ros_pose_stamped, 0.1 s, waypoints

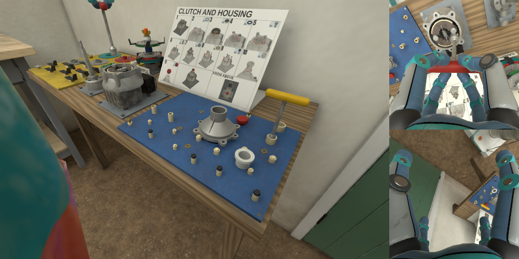R 383 -249 1301, 0 0 -100, 0 100 0, 126, tips 0 -73 123, 72 0 123, 0 72 123, -72 0 123. L 333 634 1081, 0 1 -100, -54 84 1, 18, tips 0 16 122, 17 0 122, 0 -15 123, -15 0 123. Base. Head 47 37. Camera 135 64 1089, 54 58 -61, 73 -68 0
right_pose: {position: {x: 0.3828, y: -0.2486, z: 1.3012}, orientation: {x: 0.000, y: -1.000, z: 0.000, w: 0.001}}
right_gripper: {position: 0.1261}
right_thumb: {thumb_x: 0.0000, thumb_y: -0.0726, thumb_z: 0.1232}
right_index: {index_x: 0.0724, index_y: 0.0000, index_z: 0.1233}
right_middle: {middle_x: 0.0000, middle_y: 0.0724, middle_z: 0.1233}
right_ring: {ring_x: -0.0724, ring_y: 0.0000, ring_z: 0.1233}
left_pose: {position: {x: 0.3327, y: 0.6341, z: 1.0810}, orientation: {x: -0.283, y: 0.959, z: 0.008, w: 0.001}}
left_gripper: {position: 0.0181}
left_thumb: {thumb_x: 0.0000, thumb_y: 0.0161, thumb_z: 0.1224}
left_index: {index_x: 0.0168, index_y: 0.0000, index_z: 0.1223}
left_middle: {middle_x: 0.0000, middle_y: -0.0154, middle_z: 0.1228}
left_ring: {ring_x: -0.0153, ring_y: 0.0000, ring_z: 0.1225}
base: {forward: 0.0000, left: 0.0000, turn_left: 0.000}
head: {pan: 0.823, tilt: 0.653}

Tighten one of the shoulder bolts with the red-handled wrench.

right_pose: {position: {x: 0.3833, y: -0.2487, z: 1.3014}, orientation: {x: 0.000, y: -1.000, z: 0.000, w: 0.000}}
left_pose: {position: {x: 0.3272, y: 0.6339, z: 1.0666}, orientation: {x: -0.327, y: 0.945, z: 0.008, w: 0.000}}
left_gripper: {position: 0.0032}
left_thumb: {thumb_x: 0.0000, thumb_y: -0.0017, thumb_z: 0.1121}
left_index: {index_x: -0.0089, index_y: 0.0000, index_z: 0.1068}
left_middle: {middle_x: 0.0010, middle_y: 0.0106, middle_z: 0.1058}
left_ring: {ring_x: 0.0098, ring_y: 0.0000, ring_z: 0.1063}
base: {forward: -0.0010, left: 0.0000, turn_left: 0.000}
head: {pan: 0.808, tilt: 0.642}
